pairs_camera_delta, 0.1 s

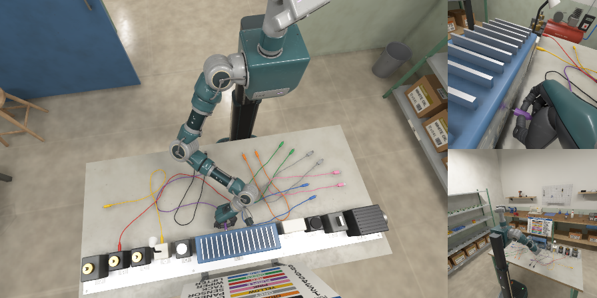R 6 347 1054, 6 72 69, -99 15 -7, 0, tips 19 35 106, 19 56 108, 7 45 63, -10 43 56, -22 42 51. Base. Camera 1142, 1 -39 -92

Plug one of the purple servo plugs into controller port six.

position x=+0 y=+3 z=-2 rotation rx=+0.0 ry=+0.2 rz=+0.4 grip=-1 thumb thumb_x=+3 thumb_y=+20 thumb_z=-12 index index_x=+4 index_y=-20 index_z=-14 middle middle_x=+0 middle_y=+0 middle_z=+0 ring ring_x=+0 ring_y=+0 ring_z=+1 little little_x=+0 little_y=+0 little_z=+0 | base forward=+0 left=+0 turn_left=+0.0
